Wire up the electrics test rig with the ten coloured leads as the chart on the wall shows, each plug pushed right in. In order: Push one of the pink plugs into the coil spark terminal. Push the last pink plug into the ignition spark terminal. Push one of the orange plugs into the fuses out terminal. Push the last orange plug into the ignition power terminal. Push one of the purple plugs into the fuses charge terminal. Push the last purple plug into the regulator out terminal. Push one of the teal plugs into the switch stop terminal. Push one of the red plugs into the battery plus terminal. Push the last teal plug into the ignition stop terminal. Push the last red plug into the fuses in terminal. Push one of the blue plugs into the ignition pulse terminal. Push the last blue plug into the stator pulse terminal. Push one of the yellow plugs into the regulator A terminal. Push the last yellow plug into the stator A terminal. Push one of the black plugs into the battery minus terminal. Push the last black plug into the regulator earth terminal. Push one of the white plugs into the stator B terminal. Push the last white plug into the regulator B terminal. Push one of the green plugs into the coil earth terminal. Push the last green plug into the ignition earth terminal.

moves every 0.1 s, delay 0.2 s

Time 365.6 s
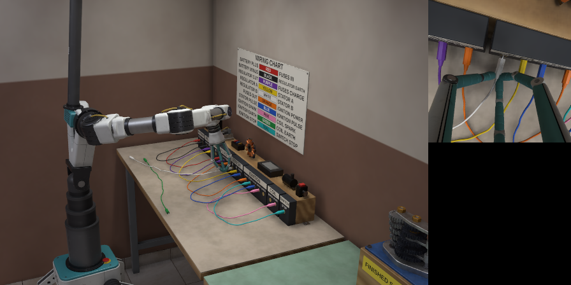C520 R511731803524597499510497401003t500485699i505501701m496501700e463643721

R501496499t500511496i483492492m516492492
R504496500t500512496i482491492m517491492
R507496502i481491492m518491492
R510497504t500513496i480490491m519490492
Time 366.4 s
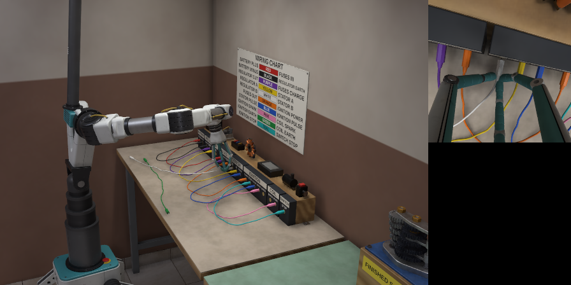C520 R512731803523597499511496401001t500488698i503503700m495503701e464643722

R497497499
R496498498
hold
hold
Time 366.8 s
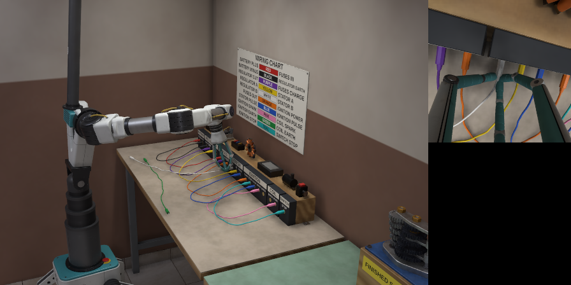C520 R513731803523597499511496401001t500488698i503502700m496503700e464644723

hold
hold
Rt500495499i504503499m496502499
Rt500497498
Rt500497498
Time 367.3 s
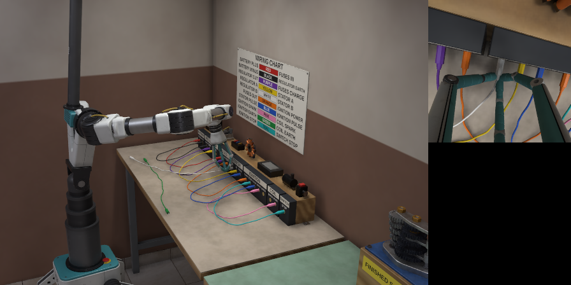C520 R513731803524597499511496401001t500488698i504502700m496502700e464643722

Rt500494500
Rt500491501
Rt500491502
Rt500495502
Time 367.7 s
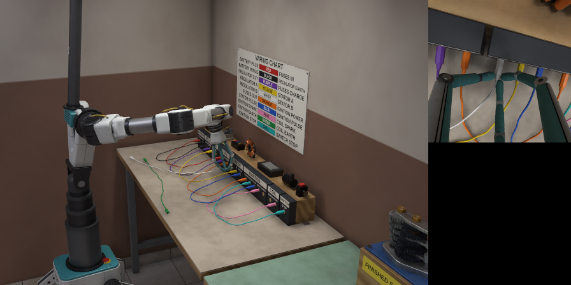C520 R513731803524597499510496401010t500482696i507504699m493504699e464643722

hold
Rt500500501
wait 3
R492488498500499500500
R486477496500495499500
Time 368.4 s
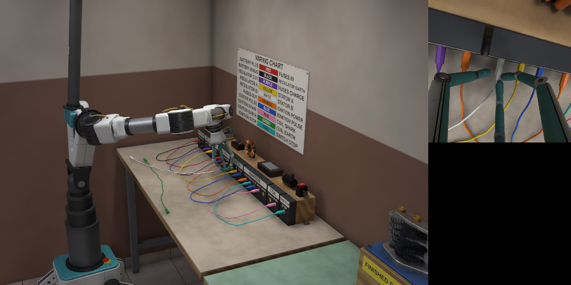C520 R513731803524597499510496401016t500474699i508505699m493504699e464643722

R476468494501485497500e490488473
R467467494501473495500e486490465
R455474503502465495500e486493465
R445483515502461496500
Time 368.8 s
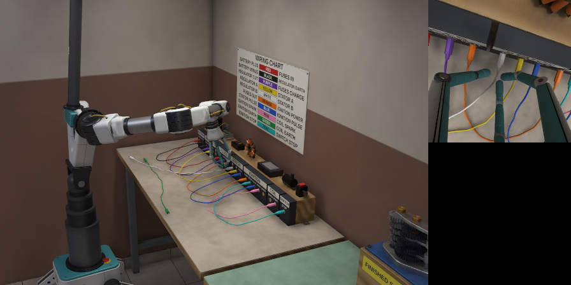C520 R508724802525597502519497402016t500474699i508505699m493504699e462641719

R437492527502461497500
R433498534501462498500
R431500537501463499500
R430501538501463500500e505502512
